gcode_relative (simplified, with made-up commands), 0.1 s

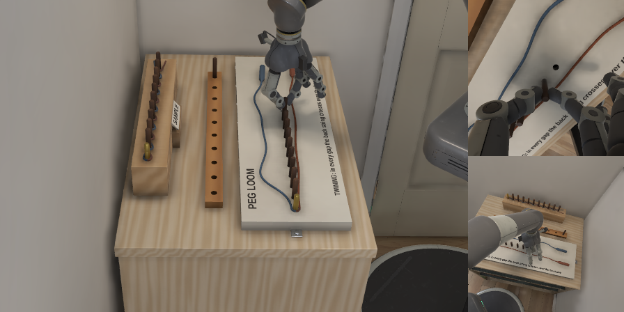R 514 214 889, 0 -4 -100, -23 -97 4, 5, tips 0 -17 175, 30 96 176, 0 12 177, -30 95 176. Base. Camera -327 1425 1862, 50 -60 -62, -76 -65 2

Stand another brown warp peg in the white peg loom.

G91 G1 X-0.3 Y-0.3 Z-4.4 A0.0 B0.0 C0.0 S0.0
M100 (index) 0.0 -0.9 0.0
